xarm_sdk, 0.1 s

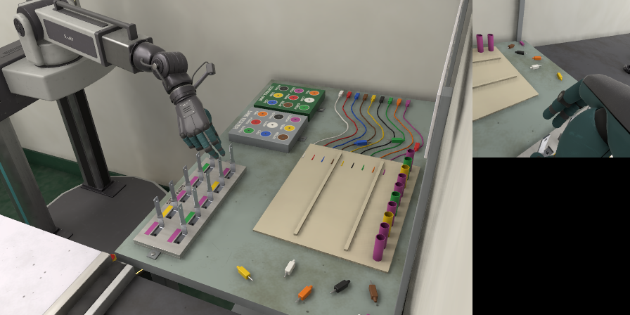R 752 -192 923, 38 17 -91, 52 -85 5, 42, tips 15 18 122, 24 75 123, 6 73 123, -8 31 78, -18 32 71. Base. Camera 1239 -952 1517, -41 71 -57, 89 45 -7
arm.set_servo_cartesian([751.6, -192.2, 922.6, 176.6, -24.2, 32.8])
arm.set_gripper_position(379)
arm.move_thumb(15.1, 17.7, 122.5)
arm.move_index(23.8, 75.2, 123.3)
arm.move_middle(6.0, 73.3, 122.9)
arm.move_ring(-8.2, 31.1, 78.3)
arm.move_little(-18.4, 32.2, 70.6)
base.move(0.0, 0.0, 0.0)

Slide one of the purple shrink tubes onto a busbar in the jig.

arm.set_servo_cartesian([768.6, -204.6, 924.5, 175.2, -20.7, 41.3])
arm.set_gripper_position(300)
arm.move_thumb(15.0, 21.8, 122.0)
arm.move_index(23.7, 69.3, 122.8)
arm.move_middle(6.0, 70.3, 122.4)
arm.move_ring(-8.2, 31.2, 77.5)
arm.move_little(-18.2, 32.3, 71.0)
